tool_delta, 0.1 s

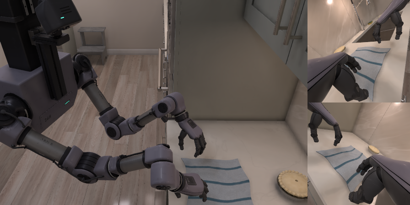R 117 799 603, 1 98 18, 95 -7 31, 58, tips 15 10 124, 24 83 125, 5 83 125, -14 83 122, -36 84 110. L 145 799 814, -4 98 -17, -79 8 60, 58, tips 15 -10 124, 24 -83 125, 5 -83 125, -14 -84 122, -36 -84 110. Base. Camera 1788, -1 56 83, 100 1 0

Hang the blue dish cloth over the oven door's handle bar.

R496526522501501497501t500500500i500500500r500500500l500500499 L500488522498502498501t500500500i500500500m500500500r500500500l500500499
